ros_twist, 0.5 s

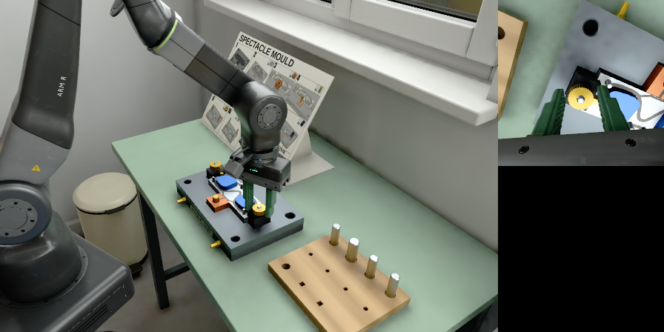R 392 -276 67, 0 0 -100, -9 100 0, 36. Camera -166 -630 611, 69 47 -56, 56 -83 0

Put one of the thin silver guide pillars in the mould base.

twist: {linear: {x: 0.002, y: -0.004, z: 0.042}, angular: {x: 0.00, y: 0.00, z: 0.02}}
gripper: {position: 0.036}
